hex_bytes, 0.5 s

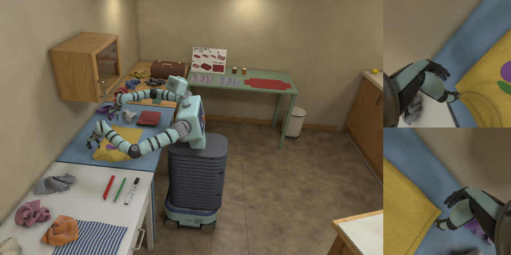R -569 1141 1872, 10 99 -1, -99 11 10, 43, tips 13 11 104, 18 67 105, 3 66 105. L -608 1142 1495, 11 99 -1, 99 -11 -10, 42, tips 13 -12 104, 18 -67 105, 3 -67 105. Base. Camera 1227, 3 54 84, 100 -5 0

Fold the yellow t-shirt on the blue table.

80B40E85A7117FA80177E800800800800800800800800800814BE28598F77F27FC799800800800800800800800800800800800800
